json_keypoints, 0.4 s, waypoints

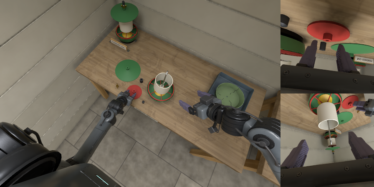R 497 -66 342, 36 61 -71, -87 50 0, 94. L 451 262 56, 74 5 -67, -7 100 0, 46. Base. Camera 207 30 904, 31 19 -93, 54 -84 0
{"right": {"points": [454.7, -138.9, 426.9, 546.8, -94.2, 342.1, 448.1, -37.1, 341.9]}, "left": {"points": [362.0, 255.8, 136.7, 448.5, 294.7, 56.1, 453.2, 229.2, 56.3]}, "base": [0.0, 0.0, 0.000]}

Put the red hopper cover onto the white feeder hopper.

{"right": {"points": [454.5, -139.1, 427.1, 546.5, -94.4, 342.3, 447.9, -37.2, 342.0]}, "left": {"points": [400.3, 258.6, 106.4, 486.7, 297.5, 25.7, 491.4, 232.0, 25.9]}, "base": [-0.1, 0.1, 0.000]}
